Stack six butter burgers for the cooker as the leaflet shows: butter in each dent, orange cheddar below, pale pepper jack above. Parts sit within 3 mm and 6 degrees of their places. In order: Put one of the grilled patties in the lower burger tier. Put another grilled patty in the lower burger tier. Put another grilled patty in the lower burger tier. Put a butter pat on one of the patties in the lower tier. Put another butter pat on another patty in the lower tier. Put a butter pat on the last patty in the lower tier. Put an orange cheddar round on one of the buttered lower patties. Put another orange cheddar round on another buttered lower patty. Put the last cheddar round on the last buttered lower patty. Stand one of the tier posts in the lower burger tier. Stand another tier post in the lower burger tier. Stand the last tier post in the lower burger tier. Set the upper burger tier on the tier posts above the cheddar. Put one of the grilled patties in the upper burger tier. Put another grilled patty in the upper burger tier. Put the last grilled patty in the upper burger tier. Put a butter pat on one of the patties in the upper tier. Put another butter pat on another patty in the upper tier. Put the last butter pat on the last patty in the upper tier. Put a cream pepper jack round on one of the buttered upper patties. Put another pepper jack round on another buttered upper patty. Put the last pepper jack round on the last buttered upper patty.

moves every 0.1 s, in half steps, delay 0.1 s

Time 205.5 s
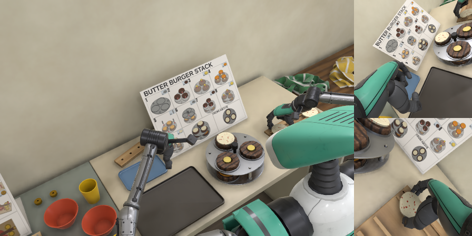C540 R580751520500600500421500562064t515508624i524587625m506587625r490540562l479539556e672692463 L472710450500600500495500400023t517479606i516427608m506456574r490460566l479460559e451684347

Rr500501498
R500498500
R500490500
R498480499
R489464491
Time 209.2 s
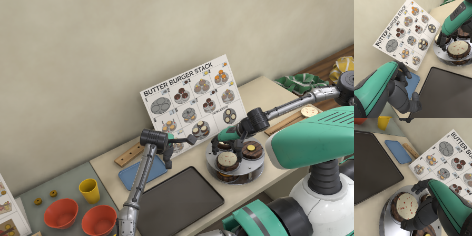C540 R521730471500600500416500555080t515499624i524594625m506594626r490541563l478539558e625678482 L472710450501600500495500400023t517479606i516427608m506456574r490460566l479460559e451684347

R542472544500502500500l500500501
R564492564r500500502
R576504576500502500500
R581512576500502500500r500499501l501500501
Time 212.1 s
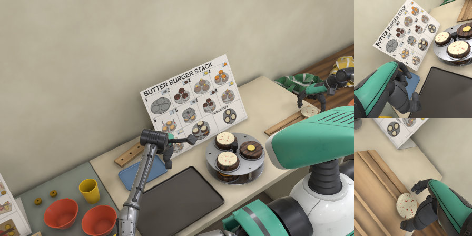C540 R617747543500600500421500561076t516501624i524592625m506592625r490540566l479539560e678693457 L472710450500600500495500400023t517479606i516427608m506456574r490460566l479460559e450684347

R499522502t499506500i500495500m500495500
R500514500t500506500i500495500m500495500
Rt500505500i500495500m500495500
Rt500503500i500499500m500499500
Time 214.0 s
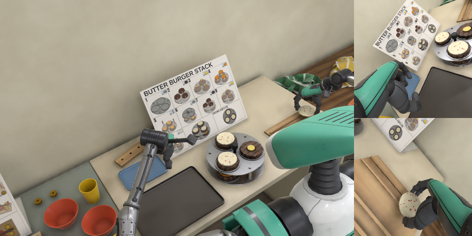C540 R608744537500600500423500564063t515508624i524586625m506586625r491540561l479540555e679693455 L472710450500600500495500400023t517479606i516427608m506456574r490460566l479460559e450684347

R420480433500508500500
R420480433500508500500e496492509
R420480433500508500500e488488517
R418478432499508502500e482486523
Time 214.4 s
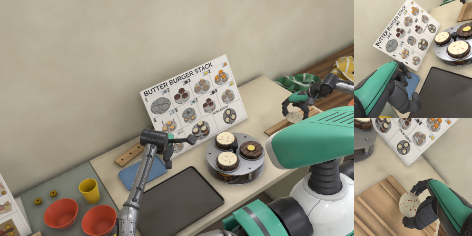C540 R589739520501600501428500569063t515508624i524586625m506586625r491540561l479540555e678692457 L472710450500600500495500400023t517479606i516427608m506456574r490460566l479460559e451683347

R418482432497508501500
R420480433498508499500
R420480433500508500500
R418480432500508500500
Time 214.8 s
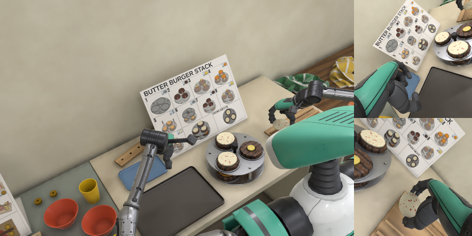C540 R572735506501600501432500573063t515508624i524586625m506586625r491540561l479540555e671689464 L472710450500600500495500400023t517479606i516427608m506456574r490460566l479460559e450684347

R418480432500508500500
R418480432499508502500e432474547
R420482433499508502500e425466544
R423486435500508500500t501504500i499498500r499501499
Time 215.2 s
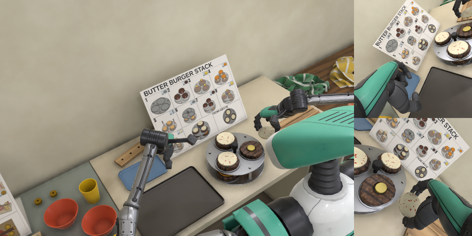C540 R557732493500600500436500577063t515508624i524586625m506586625r491540561l479540555e657684474 L472710450500600500495500400023t517479606i516427608m506456574r490460566l479460559e450684347

R429494442500506500500
R450510459500504500500
R473520477
R491516490499502502500
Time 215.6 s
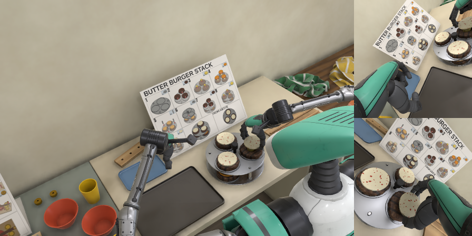C540 R545732483501600501439500580063t515508624i523586625m506586626r490541560l478540555e644682479 L472710450500600500495500400023t517479606i516427608m506456574r490460566l479460559e450684347

hold
R500500500500500500500
R500500500
Rt500503500m500499500
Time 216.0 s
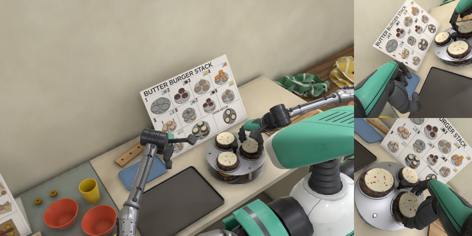C540 R544734482500600500440500580063t515508624i523586625m506586626r490541560l478540555e644682480 L472710450500600500495500400023t517479606i516427608m506456574r490460566l479460559e451684347

R502502501t500501500i500499500
R502504501t500499500i500501500m500501500
Rt500499500i500502500
Rt500498500i500502500m500502500
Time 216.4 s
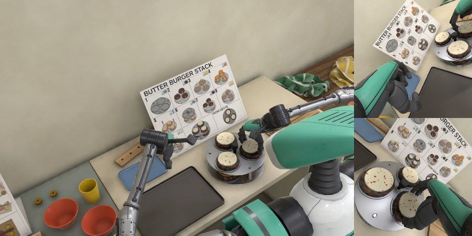C540 R544734482500600500440500580066t515507624i523587625m506587626r490541560l478540555e644682480 L472710450500600500495500400023t517479606i516427608m506456574r490460566l479460559e451684347

Rt500497500i500503500m500503500
R500496500t500494500i500505500m500506500r500500501l500500501
R500488500t500493500i500506500m500506500r500500502l500500502
R502480501t500495500r500499504
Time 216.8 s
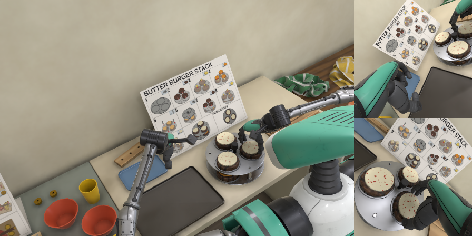C540 R544734482500600500440500580074t515502624i523591625m506592626r490541561l478540555e644682480 L472710450500600500495500400023t517479606i516427608m506456574r490460566l479460559e451684347

R510472507500498500500t500498500l500500502
R524468515500496500500r500500502
R550470530500492500500r500500502l500500501
R573476542500486500500l501500501
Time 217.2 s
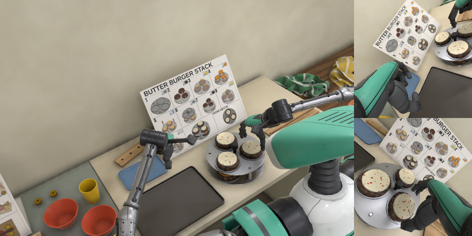C540 R548728484500600501438500579081t515499624i523594625m506594626r490540565l478540558e651682477 L472710450501600500495500400023t517479606i516427608m506456574r490460566l479460559e451684347

R587482550500484500500e594516449
R590486554498484499500e587516444
R590486554498484499500l500499501
R588486553500484500500
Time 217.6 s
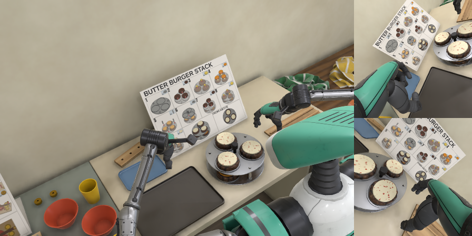C540 R566724495500600500430500571081t515499624i523594625m506594626r490540566l479540558e669686465 L472710450501600500495500400023t517479606i516427608m506456574r490460566l479460559e451684347

R585492551500486500500
R577496548500486500500
R557508535498490499500
R534516521501494498500
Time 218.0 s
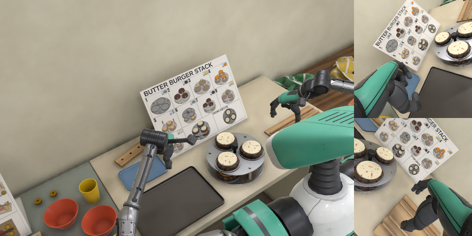C540 R583723506500600500423500563081t515499624i523594625m506594626r490540566l478539559e678690456 L472710450501600500495500400023t517479606i516427608m506456574r490460566l479460559e450684347

R516512509
R506504502
hold
hold
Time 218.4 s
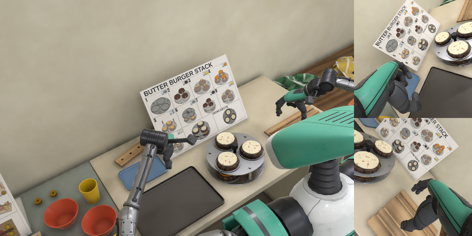C540 R586725508500600501421500562081t515499624i523594625m506594626r490540566l478539559e679690455 L472710450500600500495500400023t517479606i516427608m506456574r490460566l479460559e450684347

hold
hold
hold
hold
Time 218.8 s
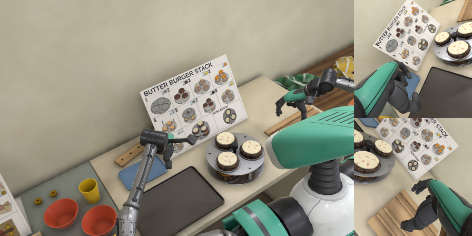C540 R586725508501600501422500562081t515499624i523594625m506594626r490540566l478539559e679690455 L472710450500600500495500400023t517479606i516427608m506456574r490460566l479460559e450684347

hold
hold
hold
hold
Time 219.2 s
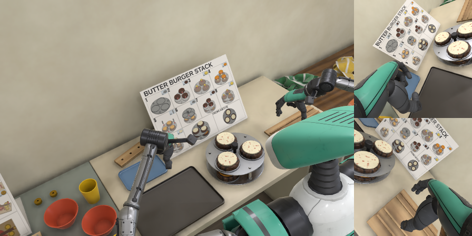C540 R586725508501600501422500562081t515499624i523594625m506594626r490540566l478539559e679690455 L472710450500600500495500400023t517479606i516427608m506456574r490460566l479460559e450684347

done
